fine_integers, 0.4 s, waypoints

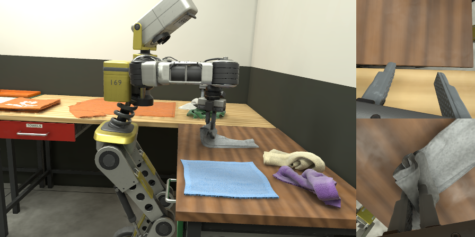R 330 -66 878, -1 0 -100, 90 -43 -1, 10. L 368 291 919, -10 -46 -88, -98 22 0, 55. Base. Camera 135 -1266 1184, 5 97 -22, 100 -4 5
32971,-6626,87829,-26581,-16686,94,1040,36806,29114,91899,17025,-21345,4292,5523,0,0,0

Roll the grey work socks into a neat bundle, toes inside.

31936,-6937,87940,-25210,-17756,556,919,36815,29130,91916,17025,-21347,4288,5523,-43,0,-1
